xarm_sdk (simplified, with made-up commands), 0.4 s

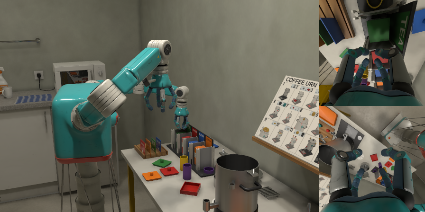R 313 -392 478, 0 0 -100, 0 100 0, 60, tips 0 -37 123, 36 0 123, 0 36 123, -36 0 123. L 551 280 171, -3 -2 -100, 69 73 -3, 22, tips 0 18 122, 17 0 123, 0 -18 123, -18 0 123. Base. Camera 104 -1593 784, 16 96 -24, 98 -17 -2
right.set_servo_cartesian([312.7, -392.0, 477.7, 179.9, 0.2, 180.0])
right.set_gripper_position(403)
right.move_thumb(0.0, -37.0, 123.3)
right.move_index(36.2, 0.0, 123.0)
right.move_middle(0.0, 36.2, 123.0)
right.move_ring(-36.2, 0.0, 123.0)
left.set_servo_cartesian([551.3, 280.3, 171.1, -178.0, -0.6, 136.6])
left.set_gripper_position(152)
left.move_thumb(0.0, 18.1, 122.4)
left.move_index(17.5, 0.0, 122.6)
left.move_middle(0.0, -17.8, 123.0)
left.move_ring(-17.7, 0.0, 122.8)
base.move(0.0, 0.0, 0.0)

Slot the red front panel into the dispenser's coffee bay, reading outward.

right.set_servo_cartesian([312.6, -391.9, 477.7, 180.0, 0.2, 180.0])
right.set_gripper_position(401)
right.move_thumb(0.0, -36.7, 123.6)
right.move_index(36.5, 0.0, 123.1)
right.move_middle(0.0, 36.5, 123.1)
right.move_ring(-36.5, 0.0, 123.1)
left.set_servo_cartesian([501.4, 284.4, 173.0, -177.8, -0.4, 119.7])
left.set_gripper_position(159)
left.move_thumb(0.0, 18.5, 122.3)
left.move_index(17.8, 0.0, 122.6)
left.move_middle(0.0, -18.2, 123.1)
left.move_ring(-18.1, 0.0, 122.9)
base.move(0.2, 0.0, 0.0)
